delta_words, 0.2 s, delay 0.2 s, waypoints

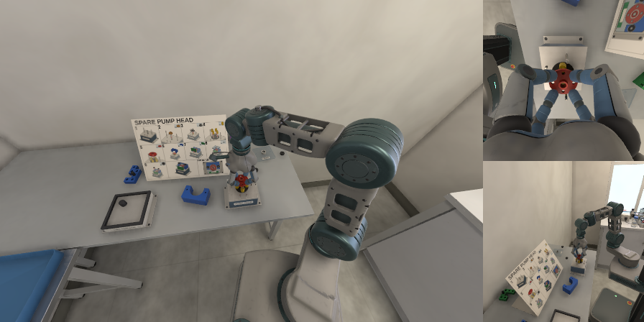R 0 534 378, 0 100 0, 60 0 80, 37, tips 0 -29 156, 28 0 156, 0 28 156, -28 0 157. Base. Head 12 49. Camera 1540, 0 75 66, 100 0 0

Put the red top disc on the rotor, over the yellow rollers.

R right 0 tipaway 0 close 15t500512495i481500491m500480491r520500491 B500500500
